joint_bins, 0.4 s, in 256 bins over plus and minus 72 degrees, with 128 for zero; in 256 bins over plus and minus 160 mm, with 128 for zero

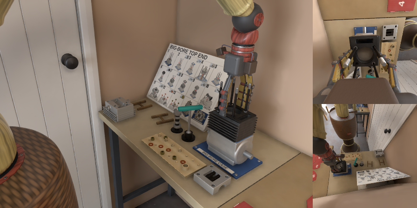R joints 21 37 22 70 1 51 85, 685 -252 189, 0 1 -100, -96 29 0, 83. Torso joints 265. Base. Camera -58 -507 562, 71 54 -44, 61 -79 0

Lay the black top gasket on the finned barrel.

128 128 128 128 128 128 128 181 128 128 128 128
